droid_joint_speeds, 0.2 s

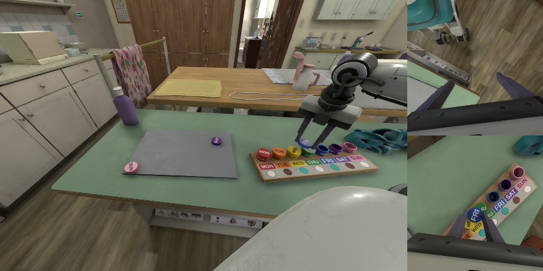R joints 75 113 -66 118 -91 94 84, 259 -562 1023, 4 -18 -98, -98 -21 0, 44. L joints 130 55 -97 105 120 -109 53, 380 269 1182, 0 0 -100, 0 100 0, 128. Torso joints 385. Head -32 40. Camera 142 -45 1364, 65 -40 -64, -52 -85 0

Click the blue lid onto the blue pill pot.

[-0.05, 0.35, -0.19, -0.41, -0.01, -0.26, -0.47, 0.70, 0.00, 0.00, 0.00, 0.00, 0.00, 0.00, 0.01, 0.00, 0.000, 0.00, 0.00]
